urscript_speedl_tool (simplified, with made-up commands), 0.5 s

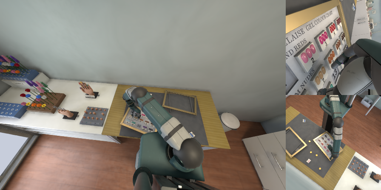R -71 917 356, -17 86 -47, 94 0 -34, 32, tips 15 14 124, 15 79 125, 6 44 73. Base. Camera 967, 0 83 56, 100 0 0

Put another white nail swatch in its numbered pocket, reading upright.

speedl(in_tool([0.099, 0.159, -0.118, 0.57, -0.05, -0.32]), a=5)
rq_move(168)
set_thumb([0.000, 0.000, 0.000])
set_index([0.000, 0.000, 0.000])
set_middle([0.000, 0.000, 0.000])
set_base([0.000, 0.000, 0.000])
